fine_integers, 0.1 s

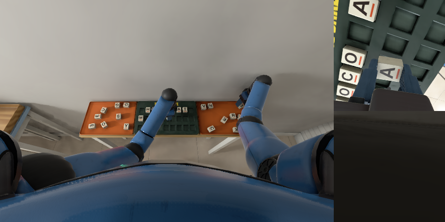R 559 -516 56, 0 0 -100, 25 -97 0, 50. L 462 -13 68, 0 1 -100, -99 -14 0, 37. Base. Head 0 62. Camera 95 -1 821, 47 0 -88, 0 -100 0
55918,-51578,5615,-31112,-4011,-27,5002,46176,-1347,6805,-23721,20565,91,3700,0,0,0,-9,10822

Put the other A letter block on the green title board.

56040,-53194,5471,-30904,-5364,-21,5002,46197,-3853,6672,-22467,22019,4,0,13,-7,0,-13,10821
